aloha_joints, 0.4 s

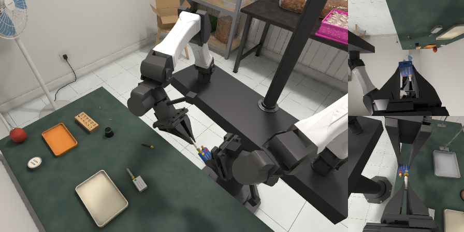R joints 24 33 71 65 49 109, 429 18 217, -12 66 -74, 99 17 0, 6. L joints 14 7 113 22 34 -45, 408 88 176, 13 -89 -44, 99 16 -3, 29. Camera 706 284 741, -42 -53 -74, -79 61 1
[0.238, 0.124, 1.980, 0.382, 0.589, -0.788, 0.39, 0.415, 0.568, 1.232, 1.127, 0.859, 1.899, 0.08]

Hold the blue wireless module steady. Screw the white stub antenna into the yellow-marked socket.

[0.238, 0.124, 1.980, 0.382, 0.589, -0.788, 0.33, 0.415, 0.568, 1.232, 1.150, 0.853, 1.981, 0.48]
